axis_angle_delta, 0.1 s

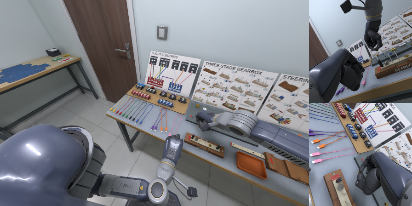R 492 -52 87, 3 4 -100, 81 59 5, 0, tips 17 35 106, 19 54 108, 6 45 64, -10 43 57, -22 42 52. L 373 18 69, 76 -7 -65, -65 -9 -75, 0, tips 21 -44 80, 18 -48 125, 6 -43 74, -10 -40 66, -22 -38 60. Base. Camera 106 35 571, 64 31 -70, 43 -90 0

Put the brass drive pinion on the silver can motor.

right position: -3.4 -0.7 -0.1; rotation: 0.06 0.16 -0.99 4.6; gripper: 0.0; thumb: 0.0 0.7 -0.3; index: 0.1 -0.6 -0.3; middle: 0.0 0.0 0.0; ring: 0.0 0.0 -0.1; little: 0.0 0.0 0.0
left position: 0.0 0.0 0.0; thumb: 0.1 -0.1 0.1; index: -0.1 -0.1 0.1; middle: 0.0 0.0 0.1; ring: 0.0 0.0 0.0; little: 0.0 0.0 0.1
base: 0.0 0.0 0.0
